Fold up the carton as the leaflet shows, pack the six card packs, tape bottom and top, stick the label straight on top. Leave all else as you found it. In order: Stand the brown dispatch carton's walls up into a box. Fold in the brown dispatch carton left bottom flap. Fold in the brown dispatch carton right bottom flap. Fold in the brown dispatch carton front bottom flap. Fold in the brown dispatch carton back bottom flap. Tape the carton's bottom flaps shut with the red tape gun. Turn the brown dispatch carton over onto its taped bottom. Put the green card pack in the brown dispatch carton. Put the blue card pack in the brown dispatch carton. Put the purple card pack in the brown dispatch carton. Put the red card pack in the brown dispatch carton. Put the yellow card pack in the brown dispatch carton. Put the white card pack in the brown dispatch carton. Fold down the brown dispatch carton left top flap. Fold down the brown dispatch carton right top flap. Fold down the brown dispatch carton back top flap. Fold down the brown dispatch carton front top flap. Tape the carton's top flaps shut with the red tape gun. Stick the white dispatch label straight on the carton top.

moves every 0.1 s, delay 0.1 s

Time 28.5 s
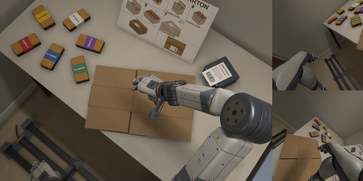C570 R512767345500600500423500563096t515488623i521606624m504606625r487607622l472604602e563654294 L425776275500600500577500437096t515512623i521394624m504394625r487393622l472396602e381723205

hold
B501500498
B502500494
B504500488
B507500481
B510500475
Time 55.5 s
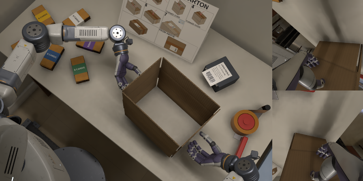C570 R563784305445515582472589465058t513510624i521583626m503583626r488584622l472586610e531751222 L503785366569504428558439553048t515484624i521421626m504419625r488417621l472415610e403756406

R500464485508491487500t502485498m500516499l500513494 L488484509532507484500t500526499i500479499m500477500r500481500l500484494
R498462486509491487500l499510495 L489483508534508484500t500519497i500483497m500483499e480467507
R497462487509491486500t500497499i500502499e497487484 L489482508535508483500r500491499l500494497
R497463488509491486500t501499500e497485485 L489482508535508483500r500495499
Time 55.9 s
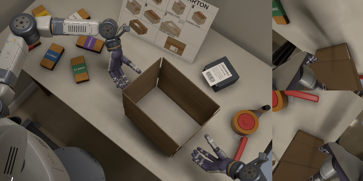C570 R563770298438516577492596473096t515489623i521604625m504606625r488607622l472602603e530746216 L498780370565519426544412516096t515508624i521398625m504397626r488398622l473401605e396745409

R497465491508491487500t500499500 L489483508534509484500
R497471493506493490500 L490484508533512485500
R498479497504496495500 L493485508531517486500
R498486499 L495486507530521488500
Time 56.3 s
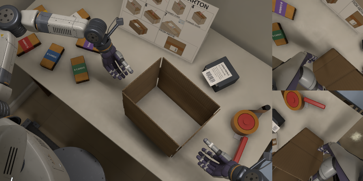C570 R561756294433521571513598484096t515487623i521602625m504607625r488607622l472605602e529741211 L493773374562538432519408465096t515512623i521394624m504394625r488393621l472396603e387734410

R498490501 L495487507530524488500
R498490501 L495487507529524489500
R497490502 L494487506529523489500
R497491502 L494487506529523489500
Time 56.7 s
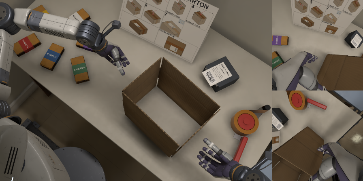C570 R561751294432520571514598485096t515487623i521602625m504607625r488607622l472605602e529739211 L491768377548557434485431429096t515512623i521394624m504394625r488393621l472396603e383731410

R498492502 L495488505529523489500
R498492502 L495489504529523489500e485495499
R498492503 L495490503529523488500
R498492502 L495490502527525489500
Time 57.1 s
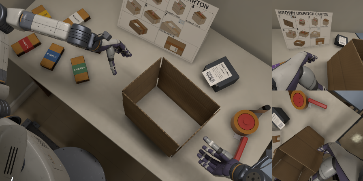C570 R560747294432520571514598485096t515487623i521602625m504607625r488607622l472605602e529738212 L488764380539575448449470419096t515512623i521394624m504394625r488393621l472396603e377729410

R498493502 L496492502522529493500
R498494502 L498494502518533497500
R499495502 L500495502516535498500
R499496502 L500495501513532499500
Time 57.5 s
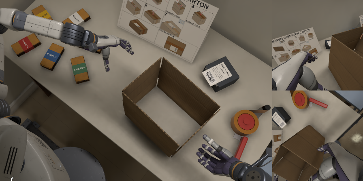C570 R559744295432520571514598485096t515487623i521602625m504607625r488607622l472605602e529737213 L486760381530587460418502444096t515512623i521394624m504394625r488393621l472396603e372730410

L499497500508519499500
L499499499503507500500e500498500
hold
hold
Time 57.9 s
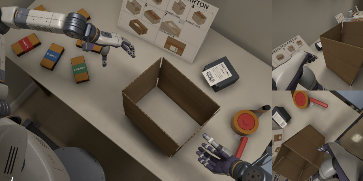C570 R558743296432520571514598485096t515487623i521602625m504607625r488607622l472605602e529737213 L485759382520591464405509471096t515512623i521394624m504394625r488393621l472396603e372731410

hold
hold
L501501501
R501500500
hold
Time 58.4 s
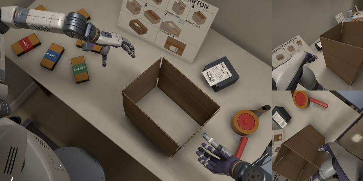C570 R558743296432520571514598485096t515487623i521602625m504607625r488607622l472605602e529737213 L486759382520591464405509471096t515512623i521394624m504394625r488393621l472396603e372731410

hold
hold
hold
L500500500501502500500
R499498500 L500498499506515500500
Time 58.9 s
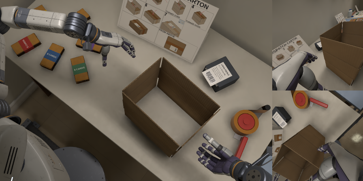C570 R559743296432520571514598485096t515487623i521602625m504607625r488607622l472605602e529737213 L486759382520591464405509471096t515512623i521394624m504394625r488393621l472396603e373731410

R498497501 L499496498512528500500
R498496501 L500496497515535499500
R499496501 L500497497515536499500
R499495501 L500497497515537500500e526498499
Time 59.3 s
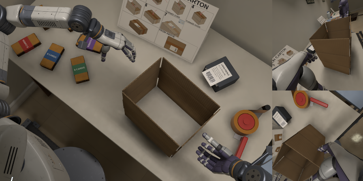C570 R558742296432520571514598485096t515487623i521602625m504607625r488607622l472605602e529736213 L485758381508596474401512512096t515512623i521394624m504394625r488393621l472396603e377732411

R499496502 L499497497515537500500
R498496502 L499496496516537500500
R498496501 L499497496515535499500
L499498498509522500500
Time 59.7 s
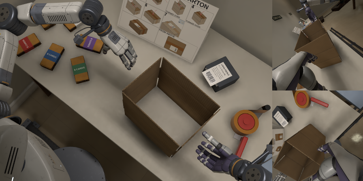C570 R557740297432520571514598485096t515487623i521602625m504607625r488607622l472605602e529736214 L484757381500600495422504562096t515512623i521394624m504394625r488393621l472396603e388732410

hold
L500500500
hold
hold
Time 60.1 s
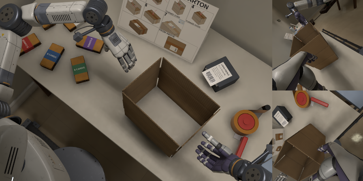C570 R557739297432520571514598485096t515487623i521602625m504607625r488607622l472605602e529736214 L484757380500600500431500572096t515512623i521394624m504394625r488393621l472396603e392731409

hold
Lt500505499i500495498m500497499r500499500
Lt497512494i500488494m500489494r500494497l499496498
Lt501519488i500482488m500482488r500486492l499491494
Lt502518486i500483487m500482486r500483489l498484486
Lt501512489i500487488m500490491r500484487l498484484
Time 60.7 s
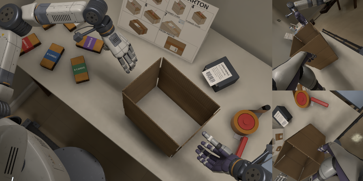C570 R557740297432520571514598485096t515487623i521602625m504607625r488607622l472605602e529736214 L484757380500600500431500572096t514525617i521383619m504384619r487387618l471392600e392731409

Lt500506495m500492494
Lt498502498r500494494
Lt500501499r500497498l499495494
R496499504 L504499497l499497496
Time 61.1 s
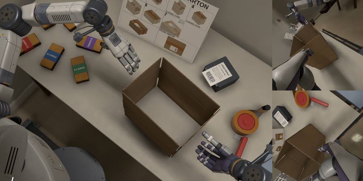C570 R557740297432520571514598485096t515487623i521602625m504607625r488607622l472605602e529736214 L484757380500600500431500572096t515536607i521370607m504370609r487371605l470379588e392731409

R485498516 L515498486l499497497e514495497
R474498526 L525498475e524492494
R471502529 L529502471e530493492
R472508528499500499500 L529508472
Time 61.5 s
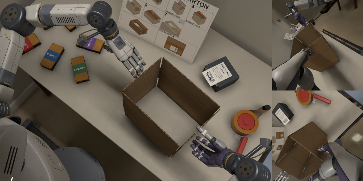C570 R551739303432520571514598485096t515487623i521602625m504607625r488607622l472605602e529736215 L489756375500600500431500572096t515537606i521370607m504370609r487369604l469375584e398729408

R472517528497500498500 L527517474
R473525528495500495500m500499501 L524526477i500497498m500499499
R476531525492500492500m500498501e502499509 L519532482i500496497m500498498
R480534520490500490500 L513533488m500496498
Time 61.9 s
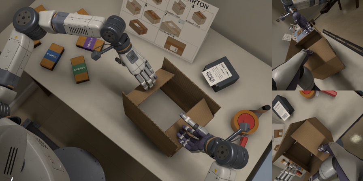C570 R541745314434527570519596481096t515487623i521602625m504606625r488607622l472605602e530737218 L500762364500600500431500572096t515537606i521372608m504373609r487369604l470376585e409731404

R485534515488500488500m500502500 L510530493m499495498
R490530511488500489500m500503500 L512517497i500501501m500497500e510504496
R496518506493500493500m500504500 L521492500i500501501e520491490
L531470499e530482483
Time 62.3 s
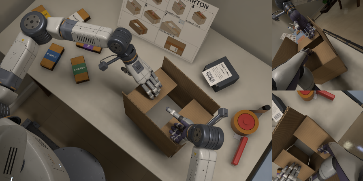C570 R534758321439548563533588465096t515487623i521602625m504603626r488606622l472605602e531736223 L505772360501600499431501572096t515537606i521369606m504368607r487369604l470376585e413735403

Rm500504499 L538462493501500500500m499501501e538478476
Rm500504499 L541468484m499501501
L542481471m500501501
Rm500506498 L542495462
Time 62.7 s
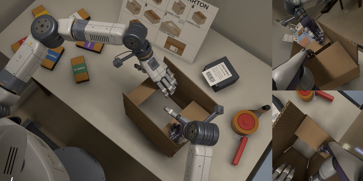C570 R534760321440551562535586464096t515487623i521602625m504604626r488607622l472605602e532736224 L519759357500600500431500572096t515537606i521370607m504368608r487369604l469376585e427728393

L539511462m500501500
Rm500506498 L532523469e529508472
L520530482e516512485
Rm500506499 L509532492e507514496
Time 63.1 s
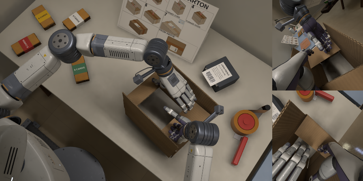C570 R534760321440551562535586464096t515487623i521602625m504605625r488607622l472605602e531736224 L535762342500600500431500572096t515537606i521370607m504369608r487369604l469376585e442728378

L502532498e501514503
L500528500t500499500
L500517502
hold
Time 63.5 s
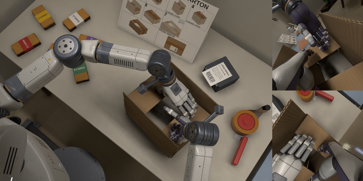C570 R534760321440551562535586464096t515487623i521602625m504607625r488607622l472605602e531736223 L537773339500600501431499572096t515537605i521370607m504369608r487369604l469376585e444733377

L500503502t500499502
hold
R503495498502500502500 Lt500499502
R508474494507500507500 Lt500499501
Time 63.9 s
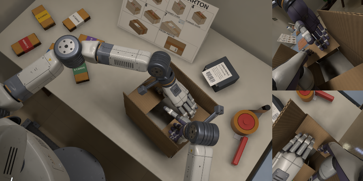C570 R534760321440551562535586464096t515487623i521602625m504607625r488607622l472605602e531736223 L537775339500600501431499572096t515537606i521370607m504369608r487369604l469376585e444734377

R511455489512500511500
R508446484514500509500m500498500
R500447480514500502500m500496501
R488451473513500491500
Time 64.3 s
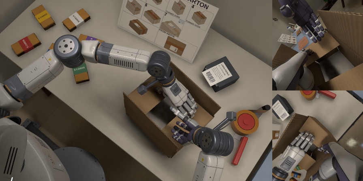C570 R536744317436534568525594477096t515487623i521602625m504610624r488607622l472605602e531734219 L537775339500600500431500572096t515536606i521370607m504370608r487369604l469376585e444734378

R478457469513500483500
R473467471513501480500m500499500e484494458 Lt499499501
R471479477512501482500
R469496487512500485500
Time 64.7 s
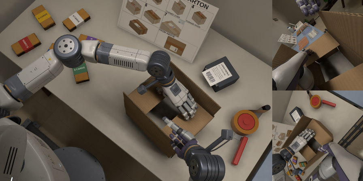C570 R528726306443534575545589494096t515488623i521602625m504607625r488607622l472605602e525732204 L537775339501600500431500572096t515536606i521370607m504370608r487369604l469376585e444734378

R470509496512500487500 Lm500500501
R474515500511500490500
R482515501508500493500 L500504501
R492514502
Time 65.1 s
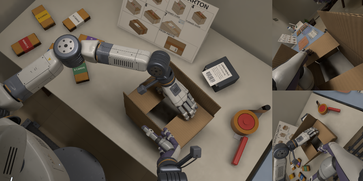C570 R516727303450532581562578507096t515487623i521602625m504606625r488607622l472605602e518735192 L537774339501600500431500572096t515536606i521370607m504370608r487369604l469376585e444734378

R501513503
R505511505500500500500
R506510505
R507508506
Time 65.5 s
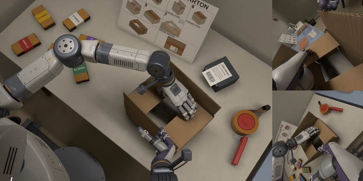C570 R514732304451531582564576510096t515487623i521602625m504606625r488607622l472605602e517737189 L537775339501600500431501572096t515536606i521370607m504370608r487369604l469376585e444734378

R509506508
R512506512
R514508515501500499500i500505498 Lm501500500
R516513516506500495500i500506498m501503500 Lt501499501
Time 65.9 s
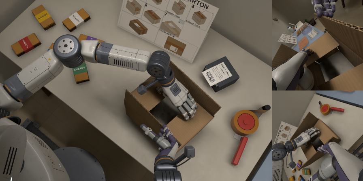C570 R517734307452531582565576510096t515487623i521601626m504604626r488607622l472605602e518737191 L537775339501600500431500572096t514536606i521370607m503370608r487369604l469376585e444734378

R515519515512499489500i499507497m501504499
R511524511518500483500i498508497m501505499
R506525506517500484500m502506499 Lt503499501m502501501
R504522504503501501500 Lt504499501
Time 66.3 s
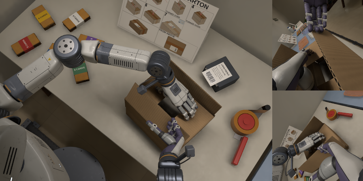C570 R523740313456525586576562520096t515487623i523605625m503603626r488607622l472605602e516740188 L537775339501600500431500572096t513536606i521370607m503369608r487369604l469376585e444734378

R507520505488504519500i497502499m502506499
R510519508482508529500m500506498e515497524
R512518508484511532500i494500500m498506498r499504499e514496524
R515512508487515532500i497499500m498506498r498504499e513497522 Lm500502501
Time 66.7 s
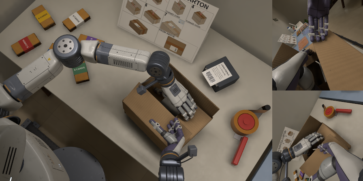C570 R526747315457524587566574512096t515487623i522609623m507605626r488604622l472605602e518741191 L537775339501600500431501572096t517537606i521370607m505369608r487369604l469376585e444734378

R515512508488517530500i499499500r498504499e511498520 L500498500m499502501
R514513509488518527500i500499500m497506498r499503499 L500482501t500499501
R513515509489517523500i501499501m496507499 L500466501t499494506i500509508m500509508r500508507l502508508
R510513507491514518500 L500453501t499488510i500513510m500512510r500512510l502511511
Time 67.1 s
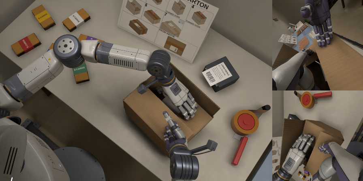C570 R532751318469522592530595487096t515487623i520607623m507605625r487607622l472605602e523740200 L537772339501600500431500572096t516536606i521370607m504370608r487369604l469376585e444733378

R506510504494509512500i501499501m496507499r500502499 L500446501t499489509i500514510m500512509r500512510l502512511e504471488
R501507502497505507500m496507498 L499443503t500491506i500514509m500513508r500513509l500511509e503468486
L497448509500495500500t500494503i500512507m500512507r500513508l500510507e498471491
Rm495509497 L493464523500482500500t500496502i500512506m500511506r500514505e485478510
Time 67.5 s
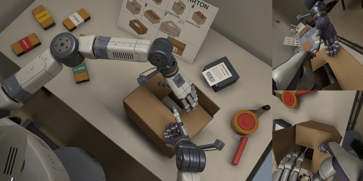C570 R536753320478526594511597476096t515488623i521606624m505604626r487608621l472605602e526739204 L537750340501600500431500572096t515524617i521386619m504384620r487383616l472392600e445722373

L490478537500471500500t500496502i500513503m500511503r500513502l500503502e473480523
Rm495511497r501501500 L488485546500465500500t500494504m500511501r500510501e468479526
L489489540499469500500t500492504m500505500r500505500l500502501e472482519
Rm496511497 L494494523499482500500t500488504m500503500l500503502
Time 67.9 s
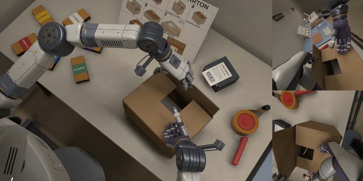C570 R536753320478526594510596476096t515488623i521605625m504604626r487608621l472605602e526739204 L533738353500600501410500543096t515518620i521402625m504399625r487400621l472398604e436713380

R499506501m497511497 L499499507500494500500i500504501m500503500
Lt500499500i500499500m500501500l501500500
Rm498512497r500499500 Lt500497500i500499500l501500500
L500500501t500496500l500499500
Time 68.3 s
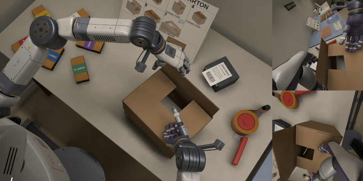C570 R536753320478526594510596476096t515487623i521605625m503604626r487608621l472605602e526739204 L532737359501600500404501528088t515507624i521405626m504403625r488402621l472402606e432710383

hold
Rm499512497 L501500501
Rm499513497
hold
hold
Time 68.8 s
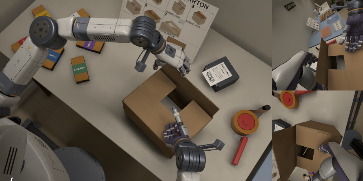C570 R536753320478526594510596476096t515487623i521605625m503606626r488607621l472605602e526739204 L532736359501600500404501528086t515503624i521403625m504402625r488402621l473403606e432710383

Rm499512496 L504504502500501500500
L506507502500502500500
Rm499512496 L507509501500502500500
L505509500500502500500
Rm500513496 L502510500
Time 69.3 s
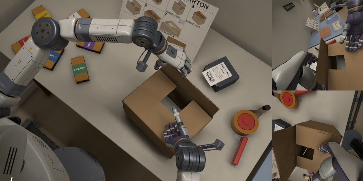C570 R536753320478526594510596476096t515487623i521605625m503606626r488607621l472605602e526739204 L533739359501600500405501530086t515503624i521403625m504402625r488402621l473403606e433712382

L499510499
L497509497
L495506495
L493506493
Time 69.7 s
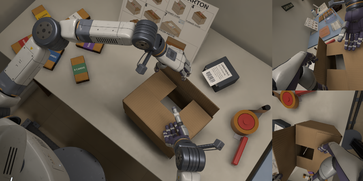C570 R536753320478526594510596476096t515487623i521605625m504606626r488607621l472605602e526739204 L533742358501600500405501531086t515503624i521403625m504402625r488402621l473403606e432713384

L491508491
L488510488500501502500
Rm498513496 L485513485m501502501
L484517483e488499508
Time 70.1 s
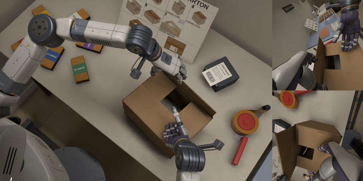C570 R535753320478526594510596476096t515487623i521605625m504606626r488607621l472605602e526739204 L529743355503600500405502531086t515503624i521403625m503401624r488402621l473403606e429713387

L483521483500502503500m502503502e488499508
Rm499512496 L483527484m502503502
L485531486500503504500m501503502
L488534489500503503500m500502502
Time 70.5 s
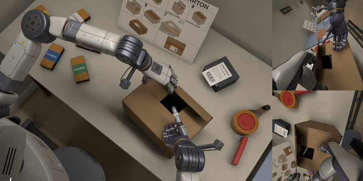C570 R535753320478526594510597476096t515487623i521605625m504607625r488607621l472605602e526739204 L521747347503600500405503533085t515503624i521403625m505403625r488402621l473403606e424712391

L490535492500503503500
Rm497512497 L493533496500502503500m498499501
L496530498500502503500e499510504
L499526500500502502500e501508502
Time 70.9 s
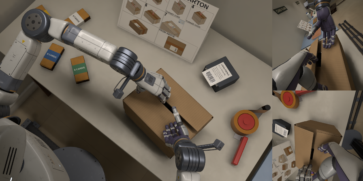C570 R536753320478526594510597476096t515487623i521605625m505606625r488607621l472605602e526739204 L516759343502600500407502537085t515503624i521403625m506404626r488402621l473403606e422717394

L500523501500502502500m498499500
Rm497513496 L500514502m498498500
Lm498498500
Rm496513496 L501506501
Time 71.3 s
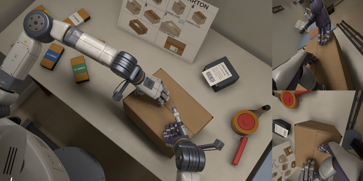C570 R536753320478526594510597476096t515487623i521605625m505606626r488607621l472605602e526739204 L515767343501600500408501539085t515503624i521403625m504404625r488402621l473403606e422720395

hold
R501505498t500506501i500495501m498501498r500493500l500496502
R508496484499501500500t500512502i500488501m499490500r500487500l500491505
R518486470499502498500t500514501i500489500m500489500r500488500 Lt500501501m498498501
R535485473497501489500t500513500i500492499m501487500r500488500l500494503 Lt500501501
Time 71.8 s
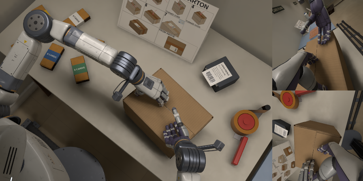C570 R536753318479527594510596475092t515494624i521598627m503603625r488600621l472600604e525739203 L515767343502600500408502539085t515503624i521403625m504403625r488402621l473403606e422720395

R547493485494498480500t500510500i500492499m500488500r500487500l501491503
R555500496492496475500t500512500i500489500m500488500r500488500l501490502 Lm500497500
R558505500492495474500t500506500i500490500m500489500r500495500l500492501 Lm501497500
R557510499492496474500t500504500i500495500m500495500r500497500l500494500
